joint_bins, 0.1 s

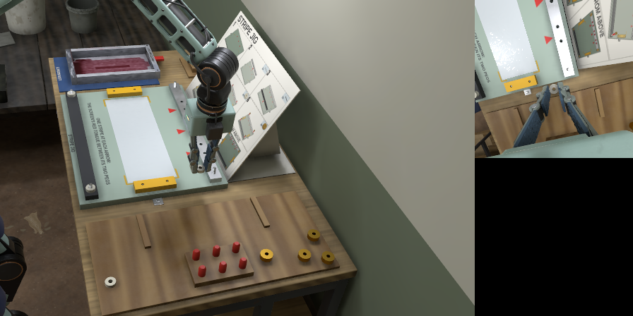R joints -13 54 -38 88 46 57 47, 572 -79 102, -1 13 -99, 100 0 -1, 21. Torso joints 429. Base. Camera 241 -1023 943, 32 71 -63, 94 -32 12

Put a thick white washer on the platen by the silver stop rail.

128 134 129 117 128 131 135 0 128 128 128 128
